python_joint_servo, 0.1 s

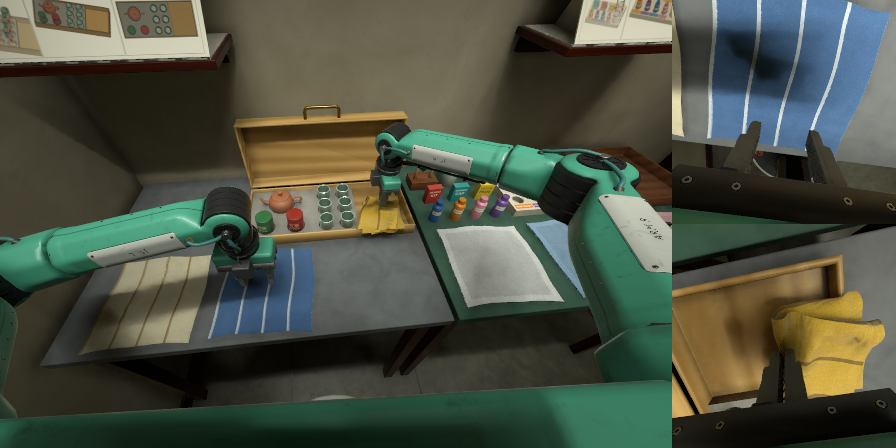R joints 82 29 -94 74 -94 81 -47, 697 -175 72, 0 0 -100, -100 -4 0, 3. L joints 67 45 -77 128 -105 97 -98, 426 158 109, -1 0 -100, 3 -100 0, 50. Torso joints 632. Base. Head -3 49. Camera 131 -4 622, 66 -3 -75, -5 -100 0
right.servo_j([1.437, 0.498, -1.647, 1.289, -1.645, 1.406, -0.813])
right.gripper.move(0.003)
left.servo_j([1.161, 0.778, -1.346, 2.233, -1.836, 1.695, -1.708])
left.gripper.move(0.050)
torso.move(0.632)
base.move(0.000, 0.000, 0.000)
head.move(-0.050, 0.849)

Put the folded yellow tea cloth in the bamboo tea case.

right.servo_j([1.421, 0.451, -1.646, 1.188, -1.647, 1.390, -0.867])
right.gripper.move(0.004)
